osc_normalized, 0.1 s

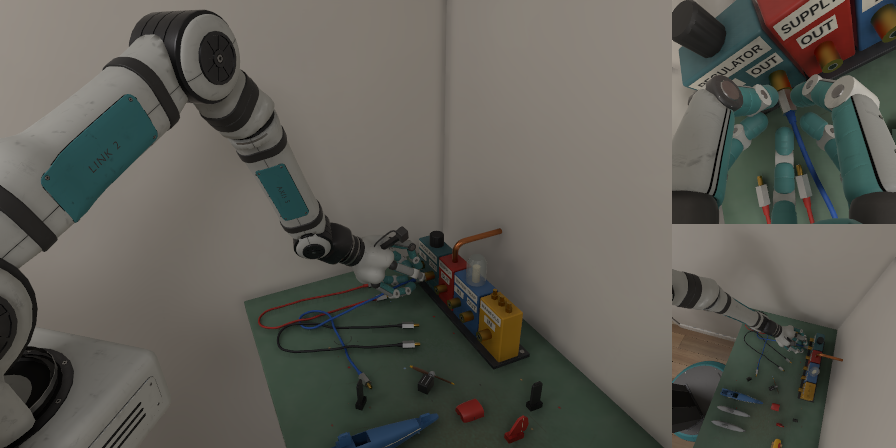R 713 -252 68, 51 -61 -61, -43 43 -79, 29, tips 0 -21 147, 22 -7 146, 13 19 147, -13 19 147, -22 -7 147. Base. Camera -115 -428 662, 81 33 -48, 32 -94 -9

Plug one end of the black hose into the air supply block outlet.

[-0.023, 0.028, 0.102, -0.068, 0.095, 0.139, 0.63, 0.000, 0.000, 0.000, 0.000, 0.000, 0.000, 0.000, 0.000, 0.000, 0.000, 0.000, 0.000, 0.000, 0.000, 0.000, 0.000, 0.000, 0.000]
